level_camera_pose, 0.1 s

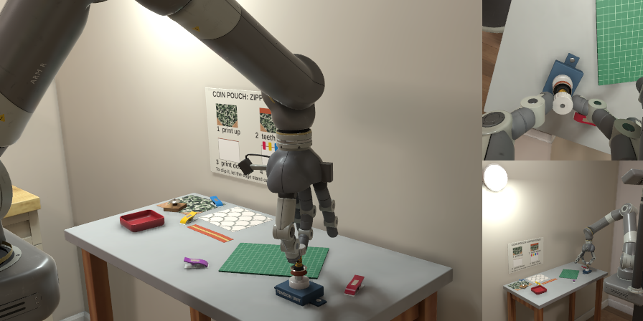R 77 380 948, 0 100 0, 46 0 89, 18, tips 0 -22 176, 30 99 175, 0 20 177, -30 99 175. Base. Camera 476, -1 23 97, 100 6 0
R519595487500600500546500589018t500500500i500500500m500500500r500500500 B500500500

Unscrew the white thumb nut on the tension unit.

R519594487500600500502500600003t500519492m500475489
